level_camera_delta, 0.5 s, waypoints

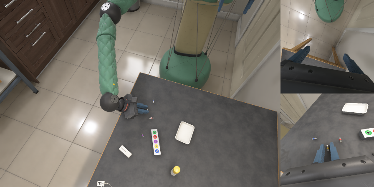R 19 831 407, 77 62 13, 16 0 -99, 18. L 442 539 798, 0 100 0, 98 0 -19, 110. Camera 1627, -1 86 52, 100 1 0

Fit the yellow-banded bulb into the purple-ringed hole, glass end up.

R493498498504493481500 L500500500500500500500
